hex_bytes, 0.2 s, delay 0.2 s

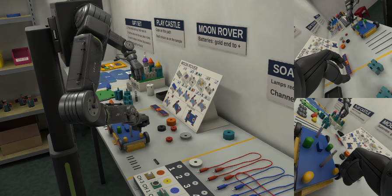R -82 568 1122, 10 97 24, 38 -26 89, 0, tips 18 37 68, 15 39 104, 5 37 62, -8 34 55, -19 32 50. L -107 470 1608, -1 100 0, -53 0 85, 26, tips 12 -20 104, 20 -58 105, 5 -58 105, -8 -34 55, -18 -33 50. Base. Camera 1451, -3 35 94, 100 9 0

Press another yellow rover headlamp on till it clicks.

91E6BD850800800800FFF8008008008008008008008008008008008008008008008088017FD800800800AEA800800800800800800800800800800800800800800800800800800
